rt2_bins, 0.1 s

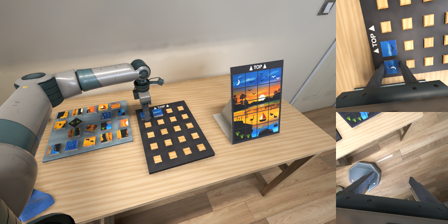R 386 -462 274, 0 0 -100, 0 -100 0, 128. L 654 304 31, 0 0 -100, -83 -56 0, 54. Base. Head 17 44. Camera 134 23 611, 69 21 -70, 29 -96 0

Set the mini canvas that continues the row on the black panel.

0 128 128 128 128 128 128 0 128 128 133 128 128 128 148 128 128 128 128 128
